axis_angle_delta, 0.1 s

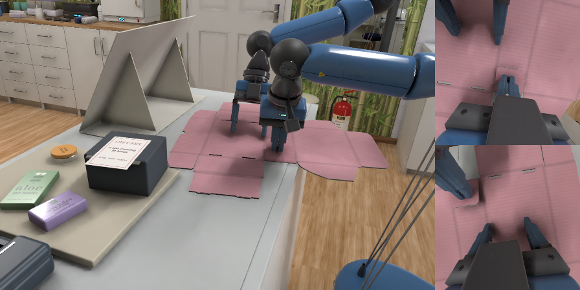R 563 125 22, -3 46 -89, 98 19 6, 70. L 474 200 30, 6 -30 -95, -98 -19 0, 5. Base. Camera 378 935 381, 28 -85 -44, -94 -33 3

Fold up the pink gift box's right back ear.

right position: -0.3 0.1 -1.3; rotation: 0.04 -0.98 -0.17 1.0; gripper: 7.0
left position: 0.2 -0.1 1.5; rotation: -0.60 0.80 -0.01 0.5; gripper: 4.0
base: 0.0 0.0 0.0
